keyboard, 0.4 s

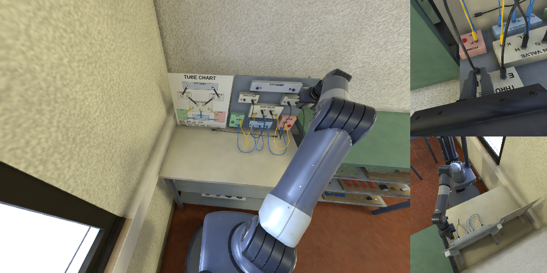R 524 455 627, 5 88 48, -100 0 9, 11. Camera 1486, 0 75 66, 100 0 0

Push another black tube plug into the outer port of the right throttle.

> d1 r1 w13 x11
